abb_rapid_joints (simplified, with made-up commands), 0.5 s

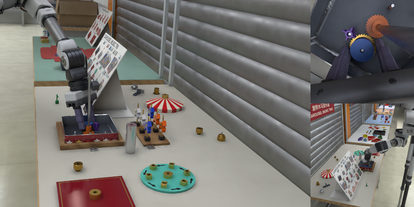R joints -69 102 121 135 113 46 152, 592 15 27, 19 -18 -97, -69 -72 0, 44. Torso joints 676. Base. Camera 443 -1183 509, 29 90 -31, 96 -29 7
MoveAbsJ [-68.9,102.0,121.5,134.8,112.7,45.8,152.1], v10, fine, tool0;
g_MoveTo 44.1;
Set_torso [676.0];
Set_base [0.0,0.0,0.0];

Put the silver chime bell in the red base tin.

MoveAbsJ [-70.7,105.8,118.2,136.7,107.6,45.5,153.8], v40, fine, tool0;
Set_base [-0.1,0.1,0.0];
